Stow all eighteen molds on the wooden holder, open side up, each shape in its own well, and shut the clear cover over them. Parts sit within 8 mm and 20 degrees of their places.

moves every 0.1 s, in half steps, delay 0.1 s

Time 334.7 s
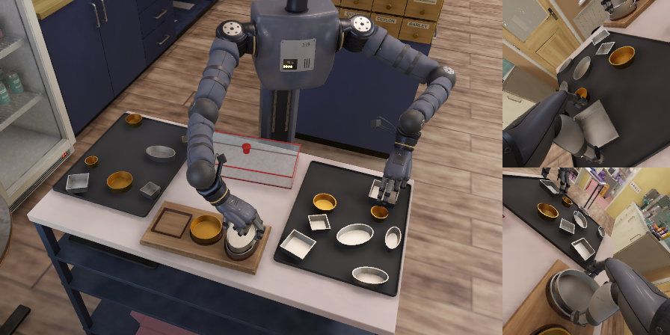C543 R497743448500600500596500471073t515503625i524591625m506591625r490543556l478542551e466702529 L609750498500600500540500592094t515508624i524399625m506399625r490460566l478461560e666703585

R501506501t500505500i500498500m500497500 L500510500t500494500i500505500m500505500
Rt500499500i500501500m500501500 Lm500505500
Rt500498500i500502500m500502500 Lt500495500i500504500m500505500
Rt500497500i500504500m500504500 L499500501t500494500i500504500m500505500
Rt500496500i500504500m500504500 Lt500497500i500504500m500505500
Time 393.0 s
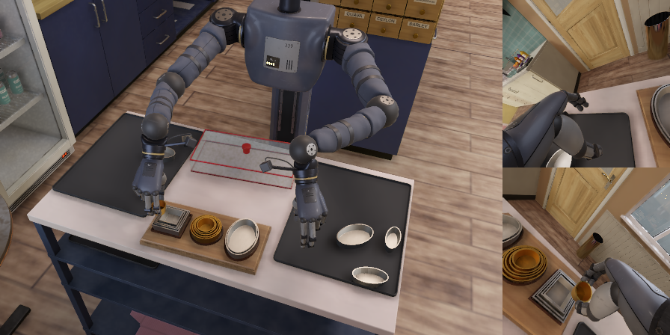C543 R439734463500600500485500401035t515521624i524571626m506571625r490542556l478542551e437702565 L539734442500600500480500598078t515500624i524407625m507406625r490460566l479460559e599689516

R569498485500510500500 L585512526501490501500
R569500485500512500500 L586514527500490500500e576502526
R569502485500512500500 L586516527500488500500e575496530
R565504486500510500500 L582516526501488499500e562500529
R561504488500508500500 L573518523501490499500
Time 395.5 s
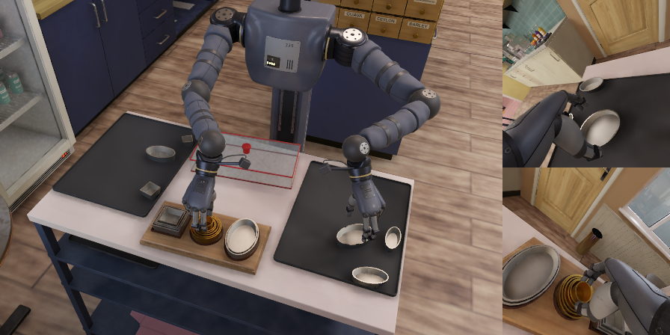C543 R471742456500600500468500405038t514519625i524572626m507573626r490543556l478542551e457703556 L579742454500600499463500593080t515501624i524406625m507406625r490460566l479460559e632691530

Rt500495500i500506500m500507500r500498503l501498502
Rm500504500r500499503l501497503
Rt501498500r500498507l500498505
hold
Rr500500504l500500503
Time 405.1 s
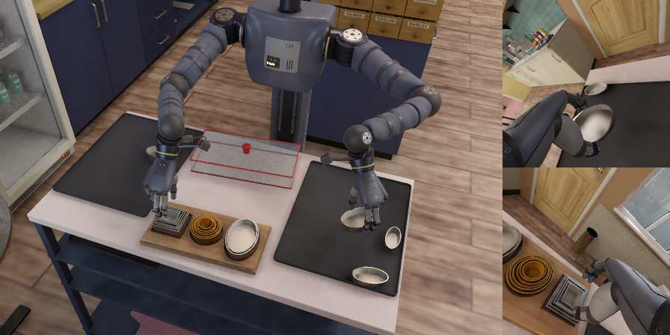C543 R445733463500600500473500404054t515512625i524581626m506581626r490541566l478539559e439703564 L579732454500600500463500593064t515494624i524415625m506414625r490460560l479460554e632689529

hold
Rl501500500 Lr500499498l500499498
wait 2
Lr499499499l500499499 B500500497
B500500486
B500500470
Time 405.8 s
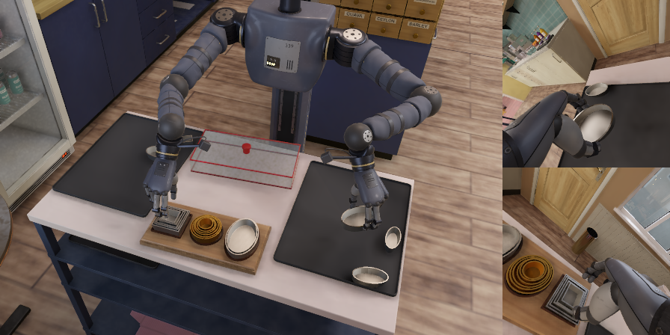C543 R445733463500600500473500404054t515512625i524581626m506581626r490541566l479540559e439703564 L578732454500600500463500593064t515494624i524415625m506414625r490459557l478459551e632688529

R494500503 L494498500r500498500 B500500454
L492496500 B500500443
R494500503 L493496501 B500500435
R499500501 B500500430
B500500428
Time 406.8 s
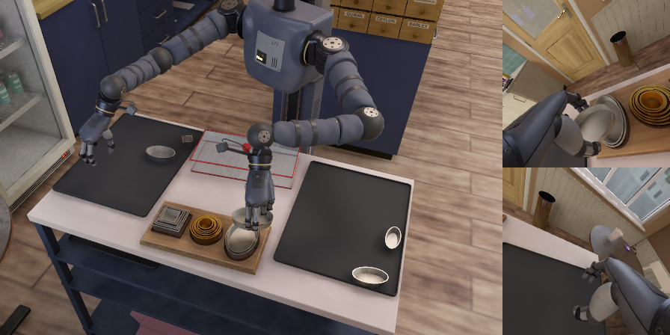C543 R383734517500600500436500423054t515512625i524581626m506581626r490541566l479540559e419703611 L501732453500600500505500600064t515494624i524415625m506414625r490457556l478458551e581688499

R504498499 B500500487
R504498496 L507500499
hold
hold
hold
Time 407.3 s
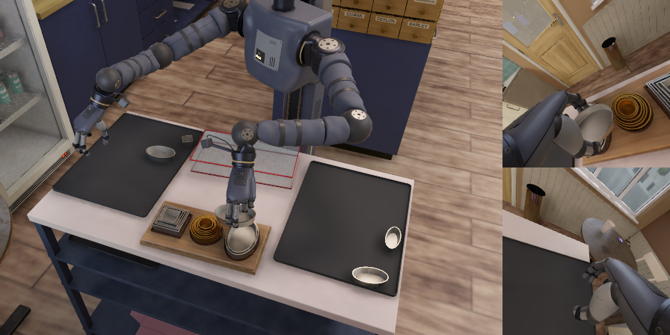C543 R378733524500600500432500427054t515512625i524581626m506581626r490541566l479540559e419703617 L492732455500600500510500600064t515494624i524415625m506414625r490457556l478458551e574688497

hold
R503492520 L501498499500512500500
R510484541 L504500496500524500500
R514480565 L506500494500536500500
R518480584 L504500496500546500500
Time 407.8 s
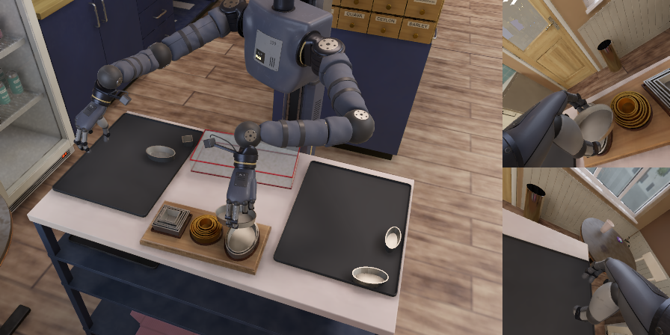C543 R379732528499600500432499427054t515512625i524581626m506581626r490541566l479540559e417705621 L493732455500600501519499598064t515494624i524415625m506414625r490457556l478458551e576688498

R519480596 L504500493499552501500
R521482603 L506502492499556501500
R521482606 L507504490500558500500
R522482608 L506504492501560501500
R522484608e490502600 L506504492501560501500
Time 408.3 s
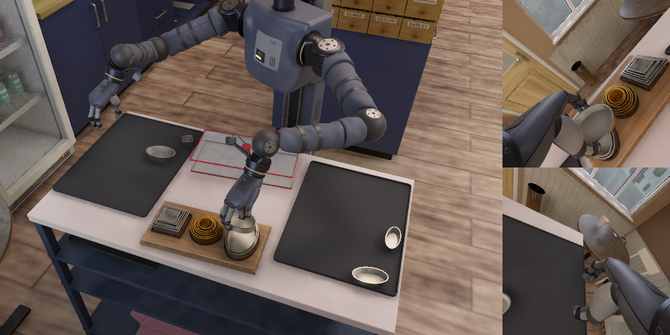C543 R384727554499600499432499427054t515512625i524581626m506581626r490541566l479540559e410711645 L494733453501600500562499578064t515494624i524415625m506414625r490457556l478458551e585689499

R522486608e494494602 L506504492499558501500
R521488606e499490605 L507506493499558501500
R521490606 L507506493500560500500
R522490608 L504506493500560500500
R521492606500500497500 L504506493500560500500
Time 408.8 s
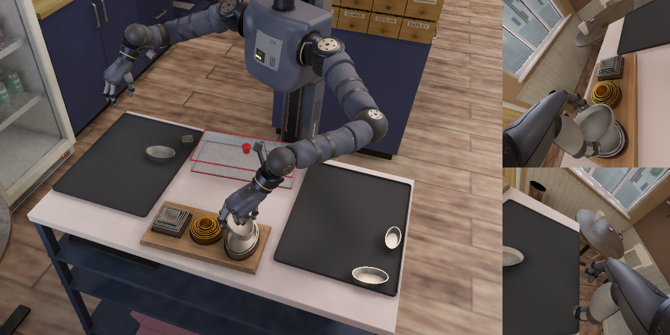C543 R390723582499600500432499427054t515512625i524581626m506581626r490541566l479540559e410710673 L495735450500600501594500534064t515494624i524415625m506414625r490457556l478458551e585690500

R521494601 L504506493497556500500
R519496593 L503504494499552501500
R517498579 L504504496500544500500
R512500564 L503504497500536500500
R508502545 L500502497499526499500e472490497
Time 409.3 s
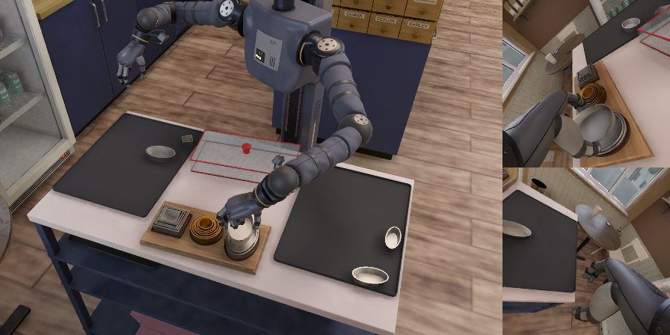C543 R395722608499600499432499427054t515512625i524581626m506581626r490541566l479540559e418698703 L496736449500600501599500485064t515494624i524415625m506414625r490457556l478458551e574693498

R505502531 L500502497499516499500
R504502516 L501500499500508500500
hold
hold
hold
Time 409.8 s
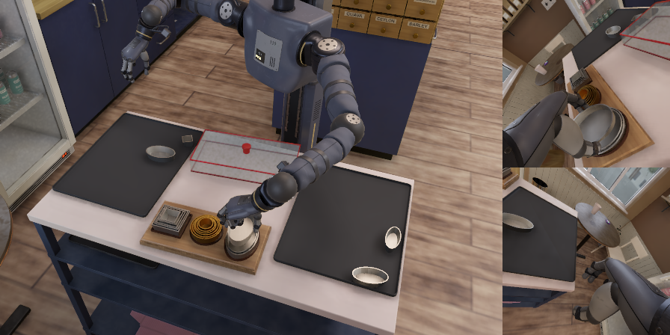C543 R397722615500600500432500427054t515512625i524581626m506581626r490541566l479540559e423686713 L497737448500600500596500471064t515494624i524415625m506414625r490457556l478458551e569692497

R499500501 L501510499499500499500
L503520497
L503524497
L501522499
R500500500 L501516501
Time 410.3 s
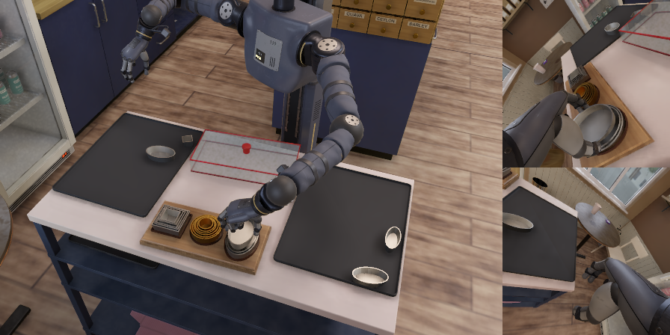C543 R397722615500600500432500427054t515512625i524581626m506581626r490541566l479540559e423686713 L497741448500600500596500471064t515494624i524415625m506414625r490457556l478458551e569693498

L501512501t500490500i500505500m500504500
Lt500497500i500502500m500501500
L500502500t500501500i500499500m500499500
Lt500502500i500498500m500498500
Lt500503500i500496500m500497500
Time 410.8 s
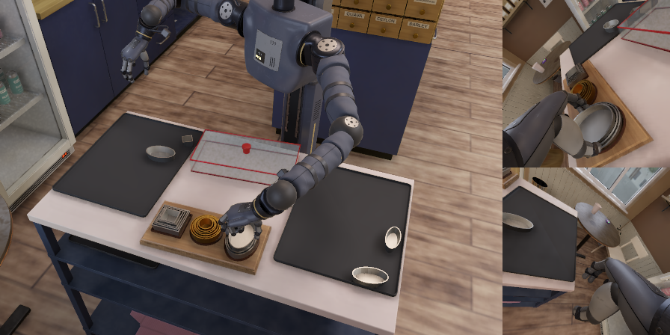C543 R397722615500600500432500427054t515512625i524581626m506581626r490541566l479540559e423686713 L497744448500600500596500471066t515495624i524414625m506414625r490457556l478458551e569694498

Lt500504500i500496500m500496500
Lt500505500i500494500m500493500r500501502l501502502
Lt500503500m500495500r500502506l500501503
Lr500501505l501502506
Lr500501503l500501504
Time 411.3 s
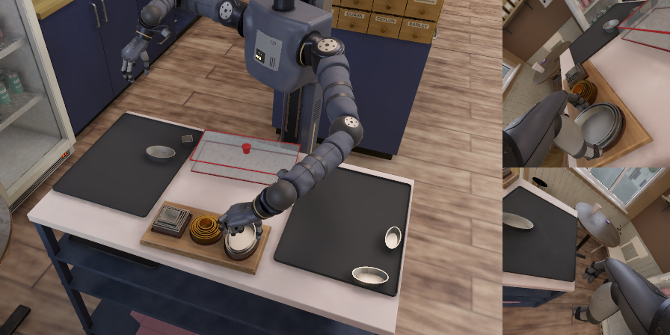C543 R397722615500600500432500427054t515512625i524581626m506581626r490541566l479540559e423686713 L497744448500600500596500471078t515500624i524407625m507407625r490458558l478459553e569694498

Lr500500502
Lr500500502l500500502
Lr500500502
Lr500500502
L500498500r500500502l500500502
L500486500
L500472500r500501501
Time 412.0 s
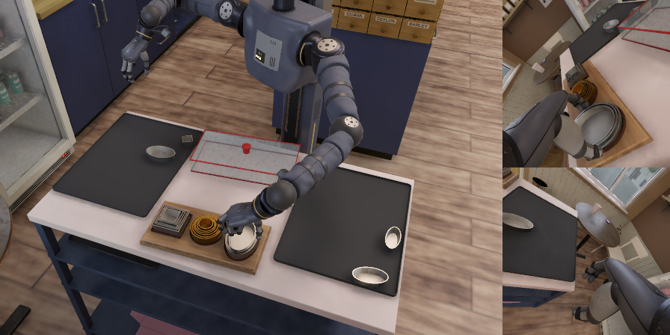C543 R397722615500600500432500427054t515512625i524581626m506581626r490541566l479540559e423686713 L497744448500600500596500471079t515500624i524406625m507406625r490459564l478460558e569694498

L500460500r500501501l501500500
L501456501
L500470500
L500490500
hold
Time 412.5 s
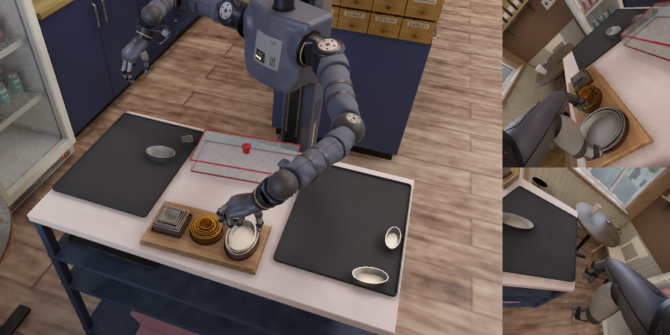C543 R397722615500600500432500427054t515512625i524581626m506581626r490541566l479540559e423686713 L497735448500600500596500471079t515500624i524406625m507406625r490460566l479460559e569691497

hold
L487498515500492500500t500499500
L473494535500482500500t500494501i499503501m500503500r500500499
L459494555500472500500t500497500i500503500r500500501
L449496570500466500500t500498500i500501500m500501500r499500500
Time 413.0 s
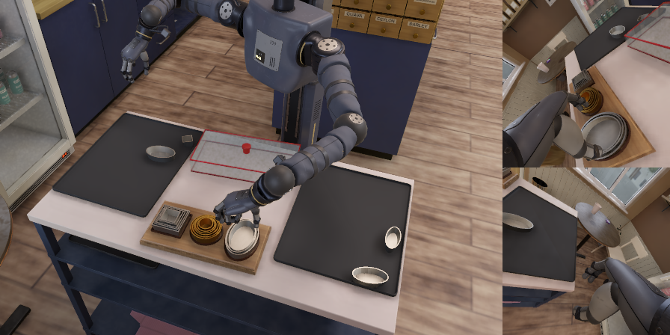C543 R397722615500600500432500427054t515512625i524581626m506581626r490541566l479540559e423686713 L494734451501600500597499477077t515499625i524407626m507407625r490460566l479461559e572691498

L439498580500462500500t500495500i500502500m500502500r500500499l500500499e530492504
L434500584501458501500t500501500i500499500m500501500r500499500l500501500e516488502
L433500589501456501500t500496500i500502500m500503500r500500499
L432502590501456501500t500501500m500501500r500500501l500500501
L430502589500456500500t500498500i499500500m500501500
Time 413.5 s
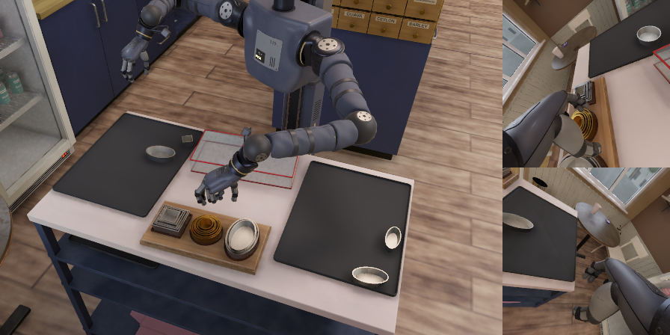C543 R397722615500600500432500427054t515512625i524581626m506581626r490541566l479540559e423686713 L478734472501600500599499513071t515495625i524409626m506410625r490460566l479461559e577690498

L432504587500454500500t500501500i500501500
L432506587500454503500
L433506586501456501500
L433506586500456500500e400508507
L433508586500454500500e390502514
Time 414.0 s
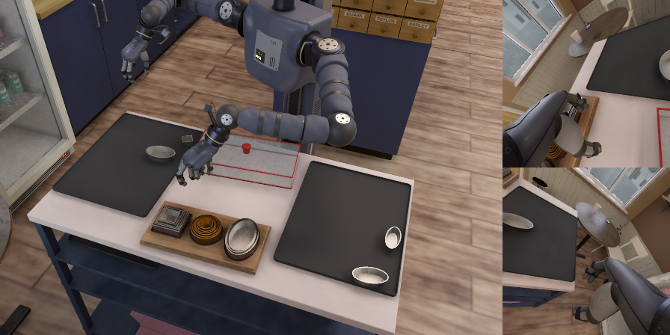C543 R397722615500600500432500427054t515512625i524581626m506581626r490541566l479540559e423686713 L460735496500600500586500552069t515495625i524411626m506411625r490460566l478461560e561692497

L432510587500454500500
L432510587500456500500
L433512586500456500500
L434514584500456500500
L437514582500460500500e389506567
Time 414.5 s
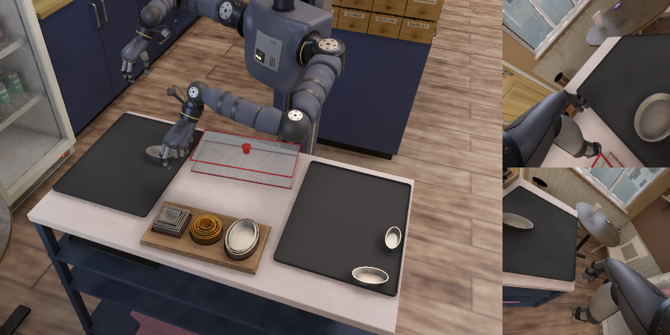C543 R397722615500600500432500427054t515512625i524581626m506581626r490541566l479540559e423686713 L442738520500600500557500582069t515495625i524411626m506411625r490460566l478461560e530694505

L443512576500464500500
L452510562500468500500
L463510551500474500500
L473510535499482501500
L481508524500488500500
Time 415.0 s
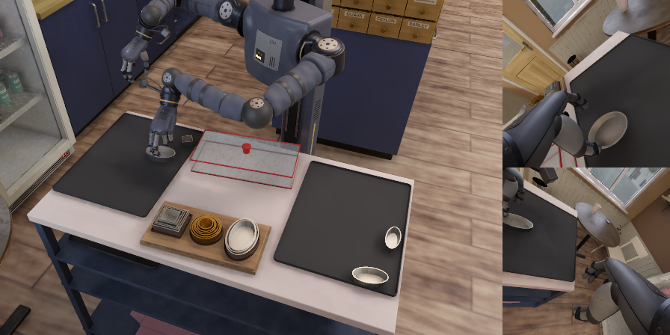C543 R397722615500600500432500427054t515512625i524581626m506581626r490541566l479540559e423686713 L427741538501600500528500596069t515495625i524411626m506411625r490460566l478461560e505697524

L491506511500494500500
hold
hold
hold
L501514499
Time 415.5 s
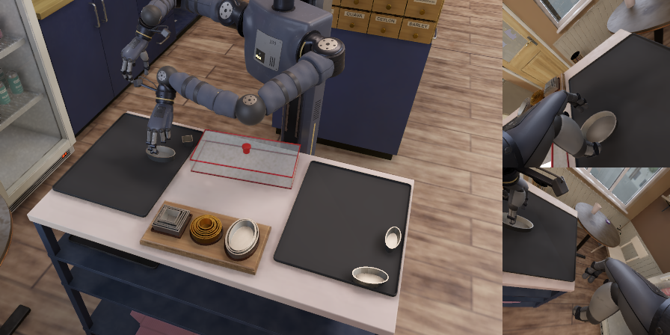C543 R397722615500600500432500427054t515512625i524581626m506581626r490541566l479540559e423686713 L425742542500600500522500597069t515495625i524411626m506411625r490460566l478461560e502698528

L501528499
L501534499
L500532500
L501526501
L501516501t500498500i500503500m500504500
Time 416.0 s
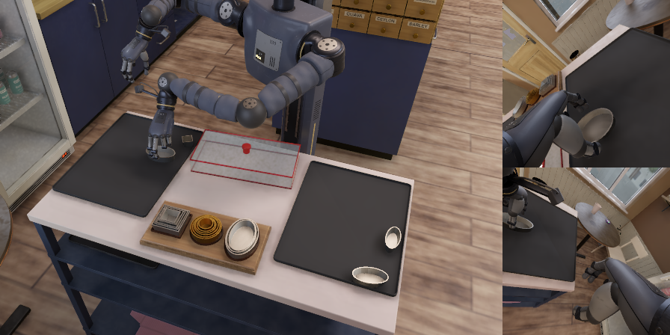C543 R397722615500600500432500427054t515512625i524581626m506581626r490541566l479540559e423686713 L425749541500600500523500597069t515495625i524411626m506411625r490460566l478461560e502701528

L500508500t500497500m500505500
Li500504500m500505500
L500502500t500497500i500504500m500505500
Lt500497500i500504500m500505500
Lt500497500i500504500m500505500
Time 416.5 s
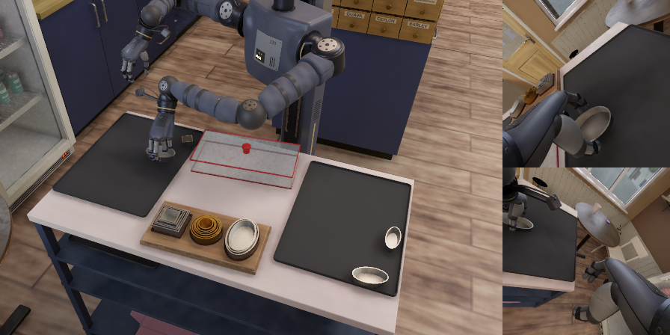C543 R397722615500600500432500427054t515512625i524581626m506581626r490541566l479540559e423686713 L425751541500600500523500597062t515492625i524415626m506416626r490460566l478461560e503703529

Lt500497500i500505500m500505500
Lt500502500m500500499
L500496500i500505500m500499500
L500482500t500496500i500501500m500502500e499484496
L500464500t500489499i500502499m500505499r500500497l500500498
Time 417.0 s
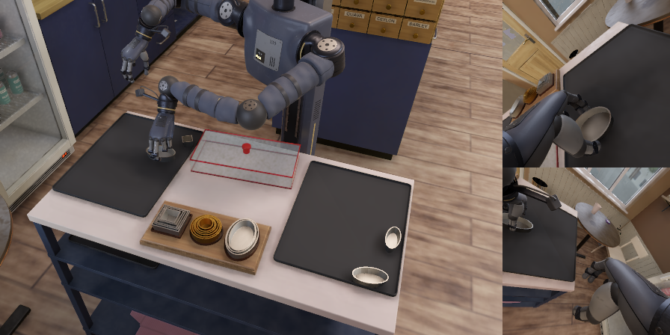C543 R397722615500600500432500427054t515512625i524581626m506581626r490541566l479540559e423686713 L425751541500600500523500597058t515493625i524420626m506419625r490460566l478461560e503703529

L501446499t501485499i499503499m500507499l501500497
L503442500t500488499r500500497
L501462499t500488499i499506500m500508499r500500497l501499497
L500486500r500500497
Ll500500498
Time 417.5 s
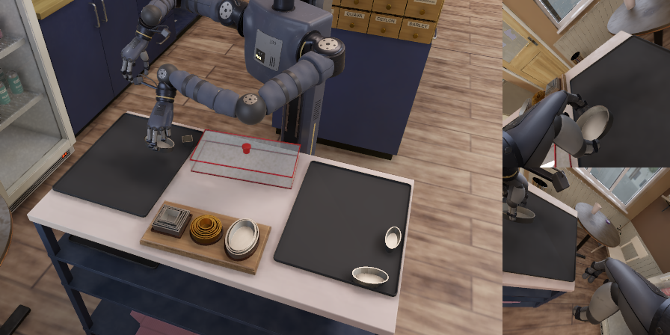C543 R397722615500600500432500427054t515512625i524581626m506581626r490541566l479540559e423686713 L425740541500600500523500597055t515490624i523420625m506420625r490460563l479461557e502696527

Lr500500497l500500498
R501500499t500504500i500496500m500496500 L503498497
R510502490500494500500i500498500m500498499r500500499 L513492485500508500500r500499497l500499498
R520506480500490500500t500508499i499496500m500496499r500500498l500500498 L524484468499516501500
R530512468500484500500t500501500i500499500m500498500r500499500l500499500 L541482448499526501500
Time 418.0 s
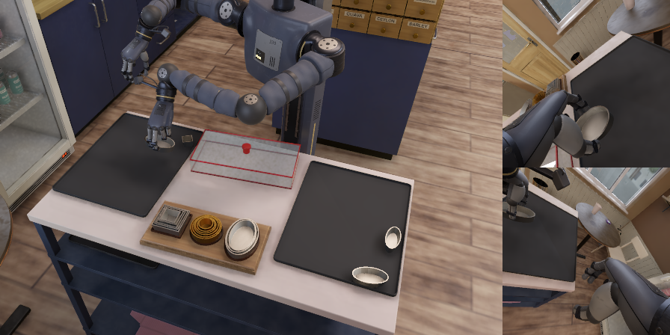C543 R397722614500600500433500426050t515514625i524579626m506579626r490541566l479540559e422687712 L426739540500600500525500597055t515491624i523421626m506420626r490460559l479460553e503696526

R537514458500480500500t500504500i500497500m500496500r500500499 L554482432499534501500r500499498l500499498e582484424
R543516452500476500500t500499500i500499500m500499500r500500501l500500501 L563482421496540501500e599482421
R546516449501474501500 L566484416496542501500e615484426
R548518449501474501500m500501500 L567486414497542500500r499498499e621488437
R548518449500476500500m500501500 L567488414497542500500e626486448
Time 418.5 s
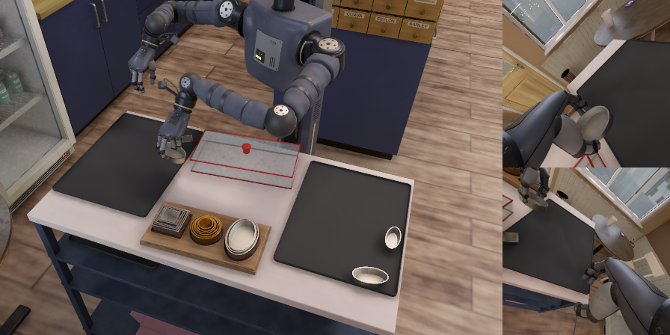C543 R407726603500600500449500414044t515518624i524577626m506576625r490540566l479539559e418701702 L440735522498600497554504584055t515491624i523421626m506420626r490458556l478458551e526693507

R546518449500476500500 L568490416494544500500
R546518449500474500500 L570490414494544500500
R546518449500474500500 L568494413496542499500
R546518449499474499500 L568496413496542499500
R547520451499474499500 L567498414494544500500
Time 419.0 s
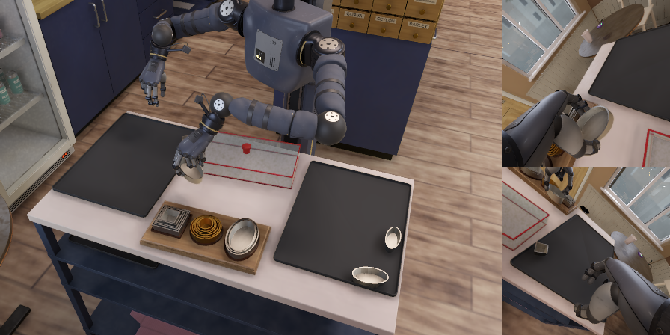C543 R420731589500600500470500405045t515517624i523577626m506577625r490540566l479539559e414712686 L458732498497600493583506556055t515491624i523421626m506420626r490457556l478458551e559690497

R547518451500474500500 L567498414494544500500
R546518449500476500500 L568500413494542497500e569484507
R546518449500476500500 L568502413494542497500
R547518451500474500500 L567504414493544499500
R544518451500474500500 L566506416493544499500
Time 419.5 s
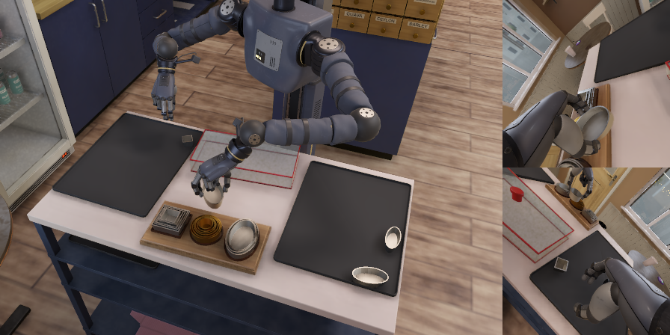C543 R432737575500600501494501400045t515517624i523577626m506577625r490540566l479539559e414720670 L477732475495599490598507519055t515491624i523421626m506420626r490457556l478458551e581687498

R543518452499476499500 L563508421493542496500
R538516456497478500500 L557508427493538496500
R533512465499482501500 L547510439494532497500
R526510472500486500500 L538510451496526499500
R520508480500490500500 L528510466497520497500
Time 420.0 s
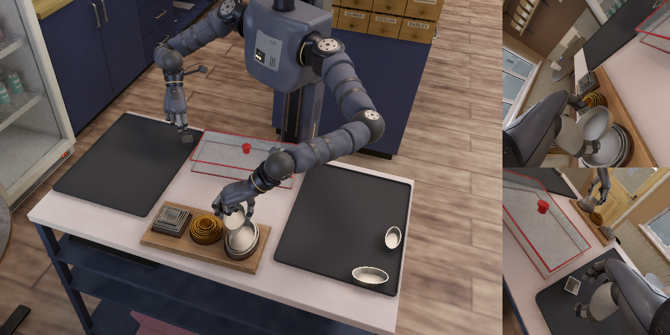C543 R443741563500600500515500401045t515517624i523577626m506577625r490540566l479539559e416724656 L492735454493599487599505483055t515491624i523421626m506420626r490457556l478458551e583690499

R514504486500492500500 L519508479497514497500
R507502493 L509504492
L501500499
hold
hold
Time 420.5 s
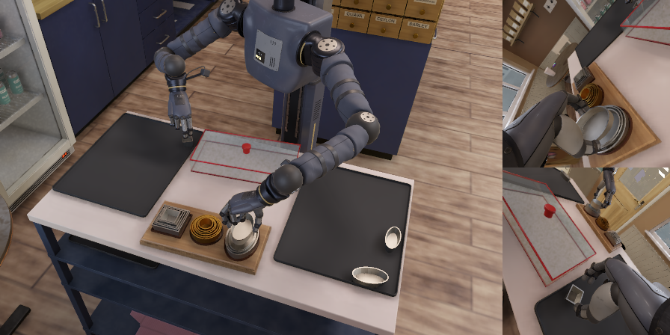C543 R446742560500600501521501402045t515517624i523577626m506577625r490540566l479539559e417725652 L497737448493599486596503473055t515491624i523421626m506420626r490457556l478458551e580691499

L499510499500502500500
L499520499
L500524500500502500500
L500522500e496504499
L500516500e496502499
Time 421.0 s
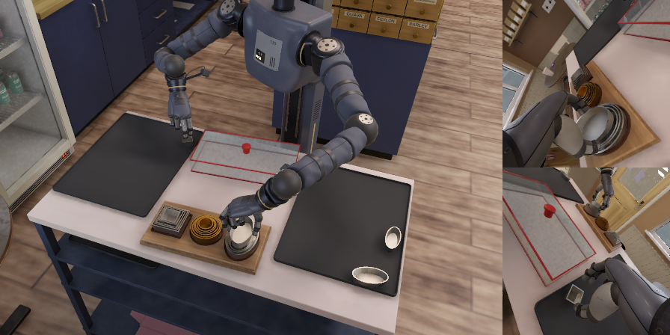C543 R446742560500600500521500402045t515517624i523577626m506577625r490540566l479539559e417725652 L497741448493599486596503472055t515491624i523421626m506420626r490457556l478458551e579692499

L500510500t500490500i500504500m500505499
L500506500t500497500i500501500m500502500
Lt500501500i500499500m500499500
Lt500502500i500498500m500498500
L500500503t500503500i500496500m500497500
